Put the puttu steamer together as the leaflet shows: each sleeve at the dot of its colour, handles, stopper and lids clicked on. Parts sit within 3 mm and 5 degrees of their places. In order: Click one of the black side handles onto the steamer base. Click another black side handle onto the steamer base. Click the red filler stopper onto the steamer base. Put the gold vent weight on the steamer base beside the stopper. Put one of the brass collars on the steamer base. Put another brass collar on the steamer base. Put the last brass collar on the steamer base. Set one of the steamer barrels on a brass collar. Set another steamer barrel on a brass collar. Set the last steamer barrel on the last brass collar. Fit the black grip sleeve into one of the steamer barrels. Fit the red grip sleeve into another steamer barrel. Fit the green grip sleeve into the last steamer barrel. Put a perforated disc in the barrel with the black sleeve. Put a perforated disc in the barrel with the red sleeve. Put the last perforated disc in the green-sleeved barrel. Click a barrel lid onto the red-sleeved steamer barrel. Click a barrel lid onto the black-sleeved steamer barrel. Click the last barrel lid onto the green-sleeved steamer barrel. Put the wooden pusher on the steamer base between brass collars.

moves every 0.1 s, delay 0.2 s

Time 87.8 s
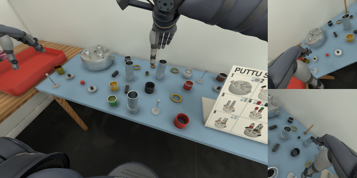C549 R519556346500600500525500597096t515488623i521606624m504606625r487607622l472604602e588523294 L400559344500600500475500403096t515512623i521394624m504394625r487393622l472396602e367565270 E514549

hold
B500500494
B500500480
R501500500 B500500462
R503500500 L503499501 B500500448
B500500440
B500500440
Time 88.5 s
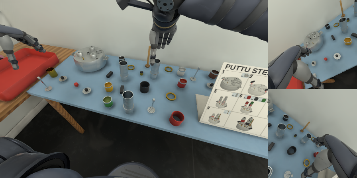C549 R520556346500600500525500597096t515488623i521606624m504606625r487607622l472604602e587523296 L400559344500600500475500403096t515512623i521394624m504394625r487393622l472396602e366565267 E514549

B500500448
B500500462
B500500481
hold
R498500500 L498500499
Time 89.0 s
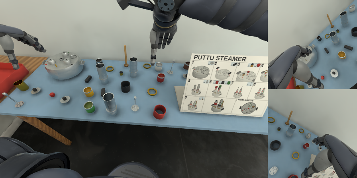C549 R520556346500600500525500597096t515488623i521606624m504606625r487607622l472604602e588523294 L400559344500600500475500403096t515512623i521394624m504394625r487393622l472396602e366564269 E514549

hold
hold
hold
hold
hold
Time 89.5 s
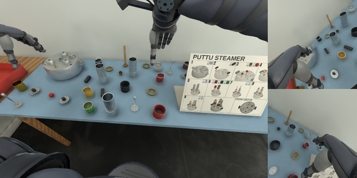C549 R519556346500600500525500597096t515488623i521606624m504606625r487607622l472604602e588523294 L400559344500600500475500403096t515512623i521394624m504394625r487393622l472396602e367565270 E514549

hold
hold
Li501500500r500513502l500503502
Li502500500m501500500r501546492l502524507
Lm502500500r502561468l506556494
Li502500500r502550450l507561465
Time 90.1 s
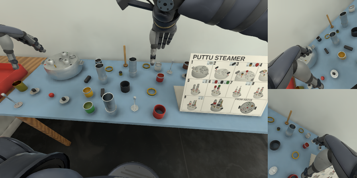C549 R519556346500600500525500597096t515488623i521606624m504606625r487607622l472604602e588523294 L400559344500600500475500403096t515512623i521394624m504394625r487396622l472396603e366565270 E514549

Lr501521456l504539454
Lr501505475l502510464
Ll500500488
Lt500499501i500503501m500502500r501500496l501499495
L507504502500498500500t500490501i500513501m500510500
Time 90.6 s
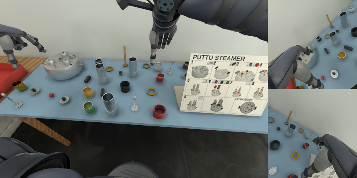C549 R519556346500600500525500597096t515488623i521606624m504606625r487607622l472604602e588523294 L400559344500600500475500403096t515512623i524395624m506394625r489460570l478462565e367565270 E514549

L518510504500496500500t500489501i500514501m500512500
L530516508500494500500t500490501i500510500m500512500
L538522510500491500500t500494500m500505500l500500499
L543526511500490500500t500498500i500499500m500501500
L545527512500490500500t500490501i500504500m500503500r500500499l500500499
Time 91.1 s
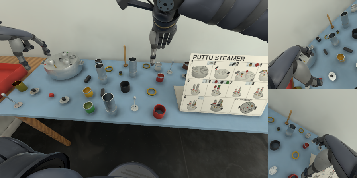C549 R519556346500600500525500597096t515488623i521606624m504606625r487607622l472604602e588523294 L407563346500600500480500402079t515501624i524409626m506406625r490460566l479461560e367563270 E514549

L546528512500490500500t500498500i499500500m500501500r499500500
L546529512501489499500t500491500i500504500m500504500r500500499l500500499
L545530512501489499500t500502500i500499500m500501500r500500501l500500501
L544530511500490500500t500503500e522459538
L542533511500491500500l500500501
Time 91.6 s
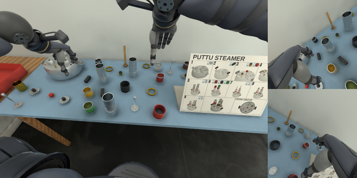C549 R519556346500600500525500597096t515488623i521606624m504606625r487607622l472604602e588523294 L431578353500600500500500400069t515494625i523410626m506409625r490460566l479461559e369548280 E514549

L539536511501491499500
L527541508501493499500r500500499
L513546503e520492523
L502541500e514493514
L499530500e510497510
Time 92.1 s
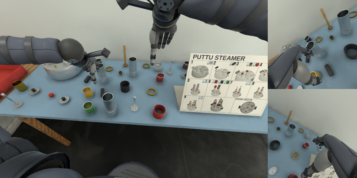C549 R519556346500600500525500597096t515488623i521606624m504606625r487607622l472604602e588523294 L451597358500600500516500401072t515497625i524410626m506410625r490460567l478461560e383530300 E514549

L499518500
hold
hold
hold
hold
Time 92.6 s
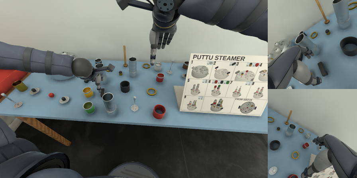C549 R519556346500600500525500597096t515488623i521606624m504606625r487607622l472604602e588523294 L452611358500600500517500401072t515497625i524410626m506410625r490460566l478461560e388529305 E514549

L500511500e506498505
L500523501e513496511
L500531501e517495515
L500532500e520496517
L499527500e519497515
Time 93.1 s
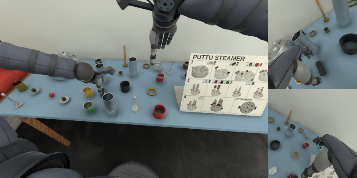C549 R519556346500600500525500597096t515488623i521606624m504606625r487607622l472604602e588523294 L452618359500600500517500401072t515497625i524410626m506410625r490460566l478461560e390529307 E514549

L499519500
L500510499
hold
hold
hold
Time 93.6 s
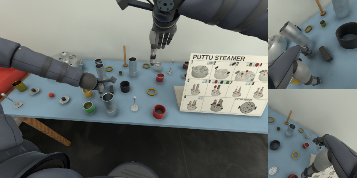C549 R519556346500600500525500597096t515488623i521606624m504606625r487607622l472604602e588523294 L452628358500600500517500401072t515497625i524410626m506410625r490460566l478461560e397528314 E514549

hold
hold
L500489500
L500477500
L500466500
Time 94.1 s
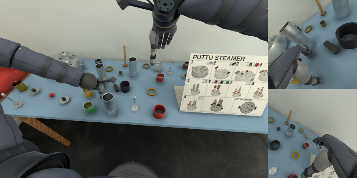C549 R519556346500600500525500597096t515488623i521606624m504606625r487607622l472604602e588523294 L452628358500600500517500401072t515497625i524410626m506410625r490460566l478461560e397528314 E514549

L500458499
L500452500
L501451500
L506453502
L512458506500499501500
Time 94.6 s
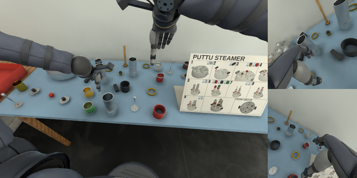C549 R519556346500600500525500597096t515488623i521606624m504606625r487607622l472604602e588523294 L452607358500600500517500401072t515497625i524410626m506410625r490460566l478461560e393519305 E514549

L524477513500498501500
L534500517500497501500e537493528
L532524515499497500500e532511535
L522539511e525519532
L511545506501499499500e520521526
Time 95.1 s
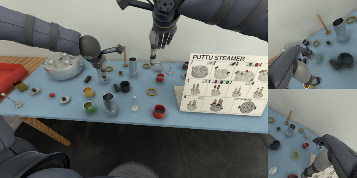C549 R519556347500600500525500597096t515488623i521606624m504606625r487607622l472604602e588523294 L463595364499600500520500402072t515497625i524410626m506410625r490460566l478461560e402509306 E514549

L505543503e516521521
L502535501e510519515
L501524500500500500500
L500513500
hold
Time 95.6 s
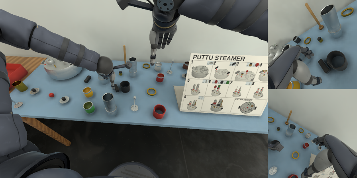C549 R519556346500600500525500597096t515488623i521606624m504606625r487607622l472604602e588523294 L468616366499600500521500402072t515497625i524410626m506410625r490460566l478461560e412519319 E514549

hold
hold
L502496500501497497500
L503494501502494494500
L504495502502491492500
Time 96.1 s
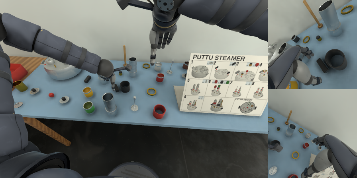C549 R519556346500600500525500597096t515488623i521606624m504606625r487607622l472604602e588523294 L468618367500600500522500402072t515497625i524410626m506410625r490460566l478461560e413521321 E514549

L505499502503489490500
L505503502503491491500
L504506502502494494500
L502505501501496497500
hold
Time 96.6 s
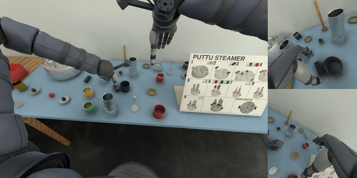C549 R519556346500600500525500597096t515488623i521606624m504606625r487607622l472604602e588523294 L471617368515599506537500407072t515497625i524410626m506410625r490460566l478461560e411524321 E514549

hold
hold
L500507499500501500500
L500514499
L499518500
L499517501
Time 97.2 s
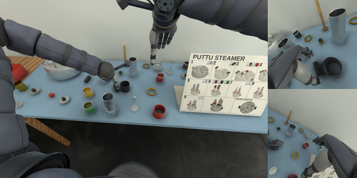C549 R519556346500600500525500597096t515488623i521606624m504606625r487607622l472604602e588523294 L472619368516598507539500408072t515497625i524410626m506410625r490460566l478461560e411526322 E514549

L500515500
L500512499
L500506499
L500502500
hold
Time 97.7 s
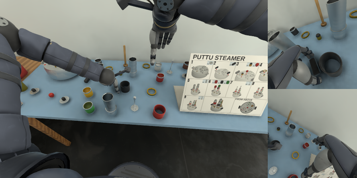C549 R519556346500600500525500597096t515488623i521606624m504606625r487607622l472604602e588523294 L471628368516598507539500408072t515497625i524410626m506410625r490460566l478461560e413530324 E514549

hold
Lt500497500i500503500m501504500
Lt500496500i500504500m501505500
Li500504500m500505500
Lt500496500i500504500m500505500
Li500504500m500505500
Lt500496500i500504500m500505500
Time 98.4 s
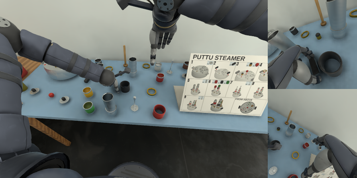C549 R519556346500600500525500597096t515488623i521606624m504606625r487607622l472604602e588523294 L471628368516598507539500408065t515494625i524414626m507415625r490460566l478461560e413531324 E514549

Lt500497500i500504500m500505500
Lt500496500i500505500m500505500
Lt500501500i500505500m500500499
Li500501500m500499500
Lt500487499i500505499m500506498r500500499l501500498
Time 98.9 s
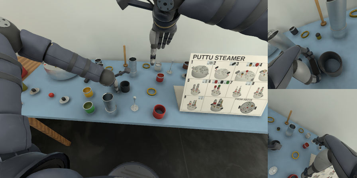C549 R519556346500600500525500597096t515488623i521606624m504606625r487607622l472604602e588523294 L471628368516598507539500408056t516491625i524420626m506421626r490460566l478461560e413531324 E514549

Lt501471496i499511498m499513497r500500497l501500497
L500498499t503462491i498517497m499518495
L500488499t503464492r500500497l501500497
L500474500t503463491i499519497m500520495r500500497
L500460500l501499497
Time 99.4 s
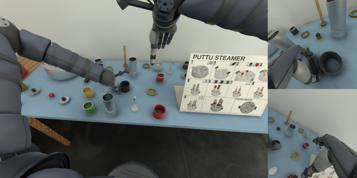C549 R519556346500600500525500597096t515488623i521606624m504606625r487607622l472604602e588523294 L471627368516598507539500408052t515488624i523421625m506421625r490460563l479461557e413531324 E514549

L500450500r500500497
L497446502500501500500
L492446506500502500500r500499497l500500498
L482453514499503500500
L471462522499505500500
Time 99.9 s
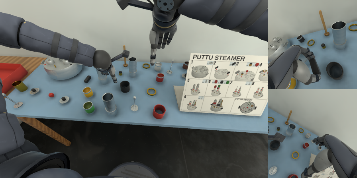C549 R519556346500600500525500597096t515488623i521606624m504606625r487607622l472604602e588523294 L470604369516598507538500407052t515488625i524422625m507422625r491460559l480460554e407519316 E514549

L462473528500507500500r499499498l500499499
L458481531500507500500
L455489533500508500500
L455494534501508501500r500498499l500499499
L455499533501508501500
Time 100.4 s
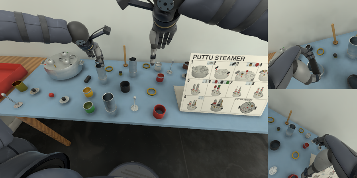C549 R519556346500600500525500597096t515488623i521606624m504606625r487607622l472604602e588523294 L453587382517598504528499404052t515488625i524422626m507422625r490459557l479459552e394517305 E514549

L455502533500508500500
L455506533500508500500
L455509533501508501500
L456514533501508501500
L458518531501507500500
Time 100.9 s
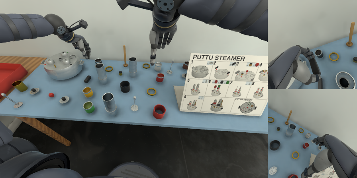C549 R519556346500600500525500597096t515488623i521606624m504606625r487607622l472604602e588523294 L428588400518598501513499401052t515488625i524422626m507422625r490457556l478458551e388525303 E514549

L462525528500507500500e511520518
L468529524500506501500e516517520
L481528515501503501500e514511516
L493524506e510504510
L500514501e506499505
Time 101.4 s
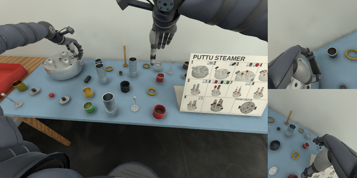C549 R519556346500600500525500597096t515488623i521606624m504606625r487607622l472604602e588523294 L408600415518598499501499400052t515488625i524422626m507422625r490457556l478458551e393536312 E514549

Le502499502
Lt504463490i498519496
hold
L500500500
L500502500500501500500
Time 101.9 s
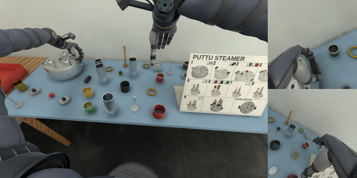C549 R519556346500600500525500597096t515488623i521606624m504606625r487607622l472604602e588523294 L407606416517598500501500400052t516488625i524422625m507422625r490457556l478458551e395537315 E514549

L500504500501501500500e502499501
L500505500501501500500e504497502
L500505500e504497502
L500506500e503499501
L500506500e504499503
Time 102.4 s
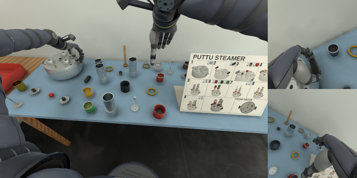C549 R520556346500600500525500597096t515488623i521606624m504606625r487607622l472604602e588523294 L407607416517598501500501400052t517489624i524422625m507422625r490457556l478458551e396536315 E514549

L500506500e504500503
L500505500e504499503
L501505500e504499502
L501505499e504498503
L501508499500501500500e504500503
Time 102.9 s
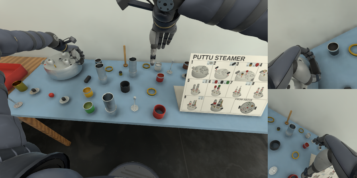C549 R519556346500600500525500597096t515488623i521606624m504606625r487607622l472604602e588523294 L407611416517598501500501400052t517489624i524422625m507422625r490457556l478458551e398536317 E514549

L501510499e505499503
L501512499e505501504
L501514499e505501503
L500516498e506501504
L500514498t502463491
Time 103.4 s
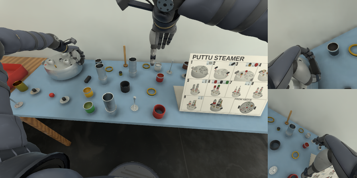C549 R519556347500600500525500597096t515488623i521606624m504606625r487607622l472604602e588523295 L407611417518598502499502400052t516489624i524422625m507423625r490457556l478458551e400535319 E514549

L500502501499500500500e498501499
L500502501
hold
hold
hold
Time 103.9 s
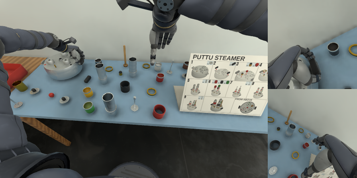C549 R520556347500600500525500597096t515488623i521606624m504606625r487607622l472604602e588523294 L407611416518598501499502400052t516490624i524423625m507423625r490457556l478458551e401534319 E514549

hold
L500501501
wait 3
Lt501473496i499512498m499512497
Lt500492500i500503500m500504500
Lt500501500i500499500m500499500
L500501500t500502500i500498500m500498500
Lt500502500i500496500m500496500
Lt500503500i500495500m500495500
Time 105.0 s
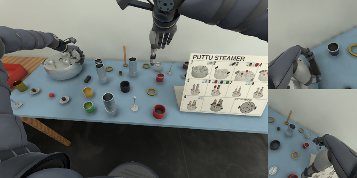C549 R519556347500600500525500597096t515488623i521606624m504606625r487607622l472604602e588523294 L407611417518598501499502400054t516492624i524422625m507423625r490457556l478458551e401534319 E514549

Lt500506500i500491500m500491500r500501502l501502503
Lt499503500i500493500r500502506l500502505
Lt499500500r500502504l500501504
Lr500503504l500500502
L500497500r500502503l500500502
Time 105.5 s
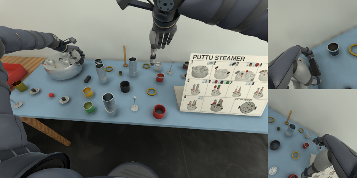C549 R519556346500600500525500597096t515488623i521606624m504606625r487607622l472604602e588523294 L407611416518598501499502400069t516497624i524413625m507413625r490458558l479460553e401534318 E514549

L500487499t500499500r500501503
L502479494499501501500r500500502e492489491
L510479479499505504500t500499500r500500502l501500502e483481480
R500500499 L518486464500509507500r500500502e482472473
L523499455500511508500
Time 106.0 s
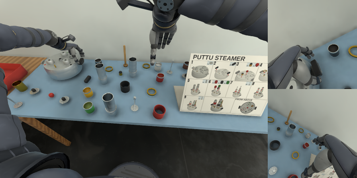C549 R519556346500600500525500597096t515488623i521606624m504606625r487607622l472604602e588523294 L407607415517598501499501400069t515495624i524412625m507412625r490461564l478460557e399531316 E514549

L525512453500512508500r500499501l500500501
L522525458500511507500
L517532466500509506500
L510532479499505504500
L505525490499502502500
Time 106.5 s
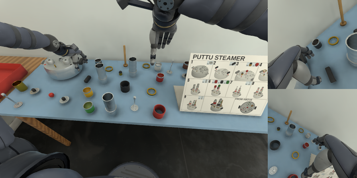C549 R519556347500600500525500597096t515488623i521606624m504606625r487607622l472604602e588523294 L418608394504600500480501402068t515495624i524412625m507412625r490460566l479461559e395517306 E514549

L502514497
hold
hold
hold
L500506501t500502500i500498500m500498500
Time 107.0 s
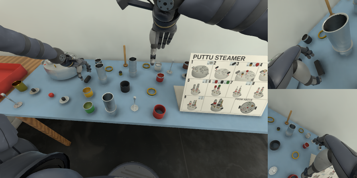C549 R519556346500600500525500597096t515488623i521606624m504606625r487607622l472604602e588523294 L421619388500600499475499403068t515495624i524412625m507412625r490460566l479461559e399516309 E514549

L499513501501500499500
L499517501
L499517500
L500514500
L501510500
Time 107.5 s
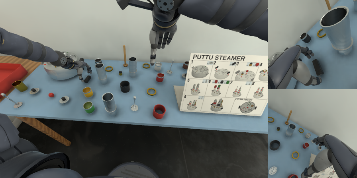C549 R519556346500600500525500597096t515488623i521606624m504606625r487607622l472604602e588523294 L420623388501600500475500403071t515496624i524410625m507410625r490460566l479461559e399519311 E514549

L501505500
hold
hold
Lt500494500i500504500m500504500
Li500505500m500505500
Lt500494500i500505500m500505500
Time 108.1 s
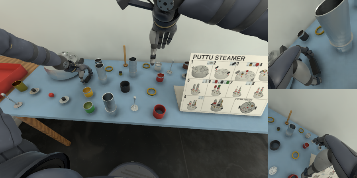C549 R519556346500600500525500597096t515488623i521606624m504606625r487607622l472604602e588523294 L421628388501600500475500403072t515497624i524410625m507410625r490460566l478461559e400522313 E514549

Lt500495500i500505500m500505500
Lt500495500i500505500m500505500
Li500505500m500505500
Lt500501500i500505500m500501500
Lt500487499i499505500m500505499r500500499
